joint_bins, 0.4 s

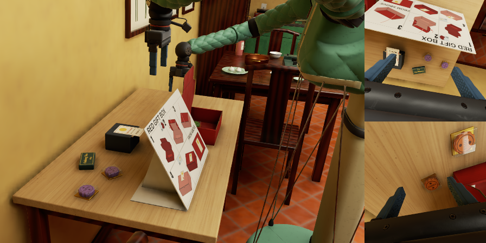R joints 52 52 -74 104 71 -71 -35, 709 -246 126, 1 21 -98, -99 11 1, 84. L joints 119 66 -128 121 94 -75 50, 646 376 407, 0 0 -100, 0 100 0, 110. Torso joints 877. Base. Camera 340 1454 696, 18 -90 -39, -97 -22 6

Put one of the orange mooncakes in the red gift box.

131 107 117 116 128 127 92 195 128 128 128 128 128 128 128 255 128 128 128 128
